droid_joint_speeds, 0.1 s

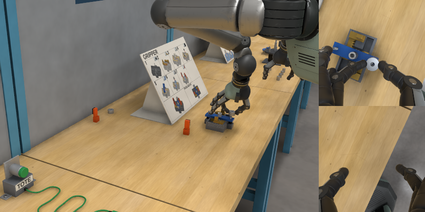R joints 108 41 -123 124 -72 -22 -73, 502 -247 144, 35 -18 -92, -44 -90 0, 89, tips 0 -54 146, 23 103 129, 0 53 147, -23 102 129. L joints 88 31 -117 134 -60 -45 -124, 397 76 76, 38 -19 -90, -60 -79 -8, 19, tips 0 20 144, 23 -78 145, 0 -16 146, -23 -77 145. Torso joints 831. Base. Camera -632 969 619, 81 -45 -37, -47 -88 4

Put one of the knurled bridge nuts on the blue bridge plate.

[0.00, 0.00, 0.00, 0.00, 0.00, 0.00, 0.00, 0.29, 0.000, 0.000, 0.000, 0.000, 0.000, 0.000, 0.000, 0.000, 0.000, 0.000, 0.000, 0.000, -0.03, -0.01, -0.01, -0.03, 0.03, -0.03, -0.03, 0.97, 0.000, 0.000, 0.000, 0.000, 0.000, 0.000, 0.000, 0.000, 0.000, 0.000, 0.000, 0.000, 0.000, 0.000, 0.000, 0.00]
